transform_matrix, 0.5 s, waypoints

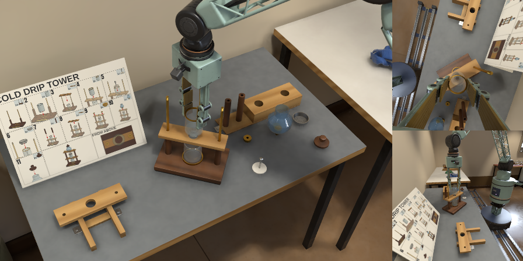R 831 17 225, 0 0 -100, 94 -34 0, 55. Base. Camera 300 893 1275, 35 -58 -74, -84 -54 3
matrix: 0.336 0.942 -0.003 0.831 0.942 -0.336 0.001 0.017 0.000 -0.003 -1.000 0.225; gripper: 0.055
base: 0.000 0.000 0.000

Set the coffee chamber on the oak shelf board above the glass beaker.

matrix: 0.336 0.942 -0.002 0.831 0.942 -0.336 0.000 0.017 -0.001 -0.002 -1.000 0.213; gripper: 0.045
